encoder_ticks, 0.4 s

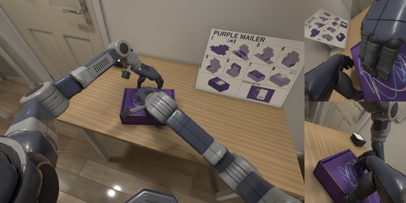R joints -5 38 -54 94 5 -75 34, 473 130 870, 18 10 -98, 84 50 20, 89, tips 17 -8 124, 21 97 126, 4 96 126, -13 97 122, -28 96 106. L joints 33 69 -74 59 95 -70 -58, 591 133 850, 0 0 -100, -25 97 0, 79, tips 13 0 124, 20 -94 125, 4 -94 125, -12 -95 121, -27 -94 107. Torso joints 531. Base. Head 12 52. Camera 108 17 1385, 60 13 -79, 21 -98 0
1990,2483,1433,3123,2106,1195,2440,89,17,-8,124,21,97,126,4,96,126,-13,97,122,-28,96,106,2422,2835,1207,2717,3124,1248,1388,79,13,0,124,20,-94,125,4,-94,125,-12,-95,121,-27,-94,107,531,0,0,2048,2185,2639

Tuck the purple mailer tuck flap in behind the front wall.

2000,2464,1420,3137,2065,1221,2443,73,11,11,125,21,97,126,4,95,126,-13,96,122,-28,97,106,2424,2834,1205,2723,3123,1246,1390,81,18,2,124,23,-94,126,4,-94,125,-12,-95,121,-28,-95,106,531,0,0,2048,2185,2639
